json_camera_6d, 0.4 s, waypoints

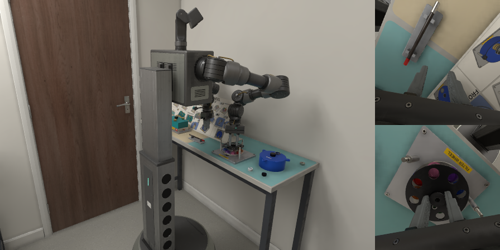R 280 113 1506, -1 95 30, -100 -3 5, 29. L 135 18 1748, -1 95 30, 52 -25 82, 39. Base. Camera 639, 1 -95 -30
{"right": {"position": [0.280, 0.113, 1.506], "rotation": [-0.052, 0.297, -0.953, -0.999, -0.027, 0.046], "gripper": 0.029}, "left": {"position": [0.135, 0.018, 1.748], "rotation": [-0.855, -0.167, 0.492, 0.519, -0.251, 0.817], "gripper": 0.039}, "base": [0.000, 0.000, 0.000]}

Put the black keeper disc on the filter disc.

{"right": {"position": [0.280, 0.124, 1.510], "rotation": [-0.052, 0.297, -0.953, -0.999, -0.027, 0.046], "gripper": 0.019}, "left": {"position": [0.135, 0.018, 1.748], "rotation": [-0.855, -0.167, 0.492, 0.519, -0.251, 0.817], "gripper": 0.039}, "base": [0.000, 0.000, 0.000]}
